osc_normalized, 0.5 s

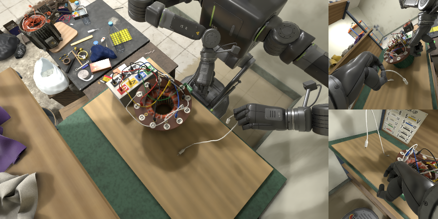R 303 153 153, -12 32 -94, 94 34 0, 14, tips 18 27 107, 17 67 108, 6 43 74, -10 40 66, -22 39 60. L 391 322 291, 19 -27 -94, -53 78 -33, 0, tips 18 -39 107, 19 -51 108, 7 -45 63, -10 -43 56, -22 -42 51. Base. Camera 687 294 832, -23 -29 -93, -74 67 -2

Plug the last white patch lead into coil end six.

[0.000, 0.000, 0.000, 0.000, 0.000, 0.000, 0.71, 0.000, 0.000, 0.000, 0.000, 0.000, 0.000, 0.000, 0.000, 0.000, 0.000, 0.000, 0.000, 0.000, 0.000, 0.000, -0.425, -0.550, 0.144, 0.000, -0.004, 0.027, 1.00, 0.000, 0.000, 0.000, 0.000, 0.000, 0.000, 0.000, 0.000, 0.000, 0.000, 0.000, 0.000, 0.000, 0.000, 0.000, 0.000, 0.000, 0.000]
